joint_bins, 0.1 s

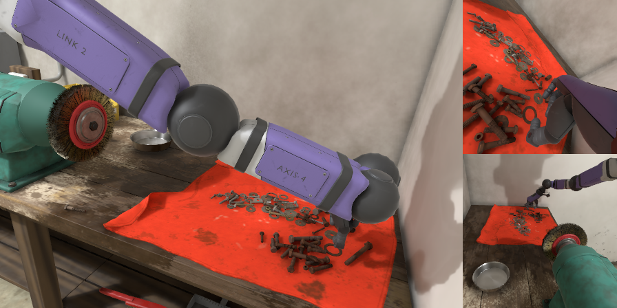R joints -34 52 29 -73 -51 -21, 369 481 43, 5 3 -100, -56 83 0, 24, tips 16 18 106, 16 78 105, 6 36 87, -9 31 78, -19 32 70. Torso joints 366. Base. Camera 568 -101 467, -61 68 -41, 72 69 8

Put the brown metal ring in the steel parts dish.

128 129 130 125 127 132 65 128 128 128 128 128 128 128 128 128 128 128 128 128 128 128 121 128 128 128
